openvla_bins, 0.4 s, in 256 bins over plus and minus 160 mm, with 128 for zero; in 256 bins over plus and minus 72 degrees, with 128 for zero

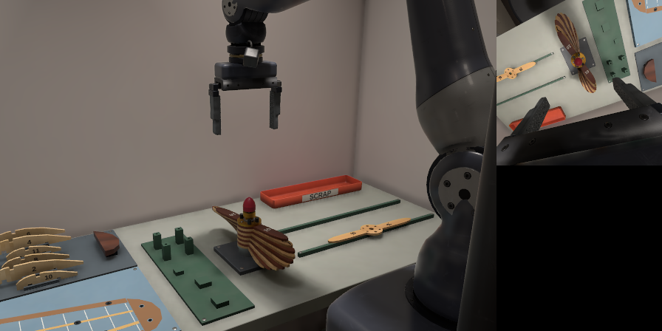R -4 -79 921, 0 95 30, -92 12 -38, 110. Base. Camera 476, 0 -95 -30

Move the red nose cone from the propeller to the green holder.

130 164 130 128 144 133 154 128 128 128
